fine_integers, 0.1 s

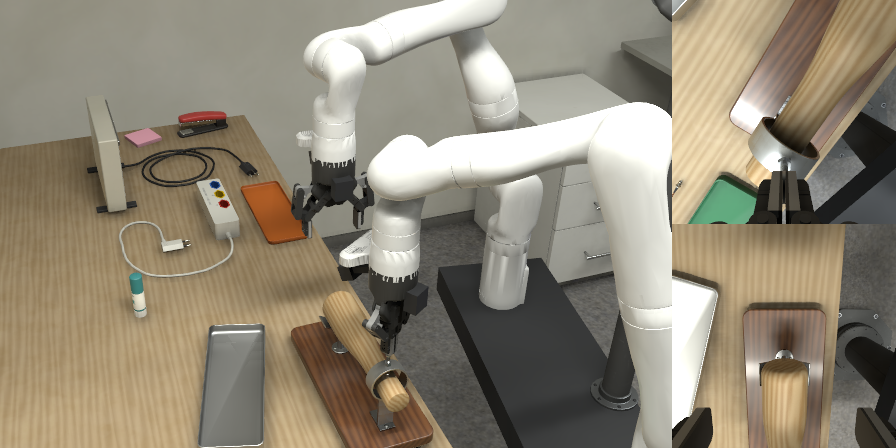R 466 -165 1072, 0 0 -100, -98 -19 0, 85. L 416 85 1011, 0 0 -100, -73 -69 0, 2. Camera 686 1100 1886, -15 -83 -53, -99 17 1
46554,-16528,107159,24184,-19987,35,8540,41636,8484,101069,-28833,12408,-62,173

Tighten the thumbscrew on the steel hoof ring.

46569,-16526,107154,24174,-19980,29,8540,41640,8495,101079,-27111,15832,-66,0
